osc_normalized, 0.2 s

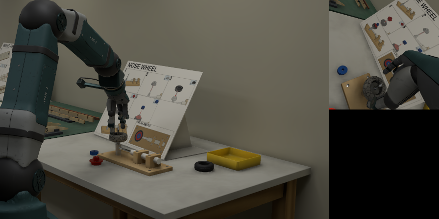R 521 332 949, 0 0 -100, 83 56 0, 44, tips 16 7 125, 15 87 126, 6 44 74. Base. Camera -364 -1057 1314, 60 78 -18, 80 -61 2

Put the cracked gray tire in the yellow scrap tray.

[0.000, -0.002, -0.102, -0.005, 0.001, -0.005, 0.18, 0.000, 0.000, 0.000, 0.000, 0.000, 0.000, 0.000, 0.000, 0.000, 0.000, 0.000, 0.000]
